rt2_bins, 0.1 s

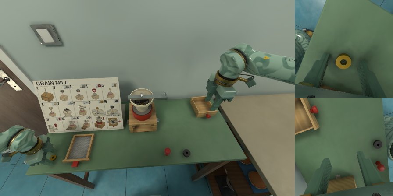R 442 -304 1040, -1 1 -100, -100 3 1, 46. L 343 445 818, 0 0 -100, 97 24 -1, 50. Base. Camera 125 -6 1438, 68 -5 -73, -7 -100 0

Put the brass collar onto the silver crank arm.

0 128 128 128 128 128 128 149 128 128 128 128 128 128 138 128 128 128
